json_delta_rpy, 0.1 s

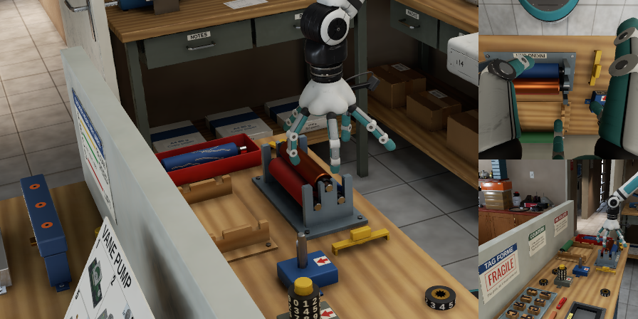R 554 87 155, 1 0 -100, 80 60 1, 126, tips 0 -72 147, 112 -37 129, 42 57 147, -41 57 147, -112 -36 129. Base. Camera 1151 1349 844, -28 -85 -45, -93 35 -8

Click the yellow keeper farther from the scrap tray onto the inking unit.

{"arm": {"position": {"x": -0.3, "y": 16.9, "z": -0.9}, "rotation": {"roll": -0.1, "pitch": 0.0, "yaw": 7.4}, "grip": 0.69, "thumb": {"thumb_x": 0.0, "thumb_y": 2.6, "thumb_z": 0.1}, "middle": {"middle_x": -2.1, "middle_y": -2.6, "middle_z": 0.0}, "ring": {"ring_x": 2.2, "ring_y": -2.5, "ring_z": 0.0}}}
